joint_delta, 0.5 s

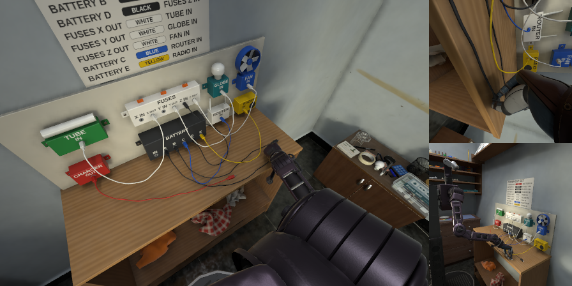R joints -14 30 21 81 1 -33 -12, 344 -553 814, -5 -64 -76, 100 -8 0, 2, tips 13 28 105, 13 49 106, 5 37 60, -8 34 53, -18 33 48. Torso joints 782. Base. Head -37 50. Camera 111 -49 1499, 51 -38 -77, -60 -80 0

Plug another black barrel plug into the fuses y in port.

R361633532725664389469498t500508497i501492497m500500496r500501497l500501498 B500500500
